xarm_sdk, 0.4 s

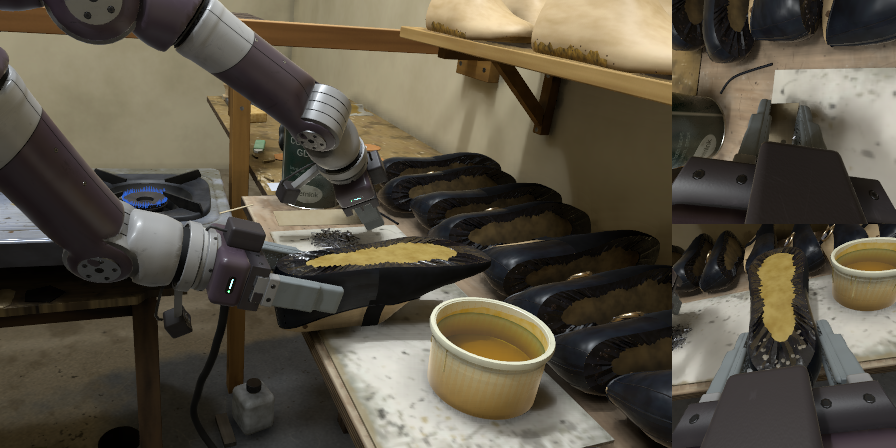R 586 63 579, 96 0 -28, 0 -100 0, 68. L 737 285 568, 54 42 -73, -4 -85 -52, 29. Camera 405 -473 878, 32 87 -38, 95 -31 8
right.set_servo_cartesian([586.1, 62.6, 579.1, -179.4, -74.0, -0.5])
right.set_gripper_position(616)
left.set_servo_cartesian([736.7, 285.4, 567.8, -144.5, -26.2, -20.5])
left.set_gripper_position(259)

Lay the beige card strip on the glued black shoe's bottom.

right.set_servo_cartesian([586.3, 62.6, 579.0, -179.5, -74.0, -0.5])
right.set_gripper_position(581)
left.set_servo_cartesian([736.9, 281.4, 565.9, -133.4, -22.7, -24.6])
left.set_gripper_position(215)
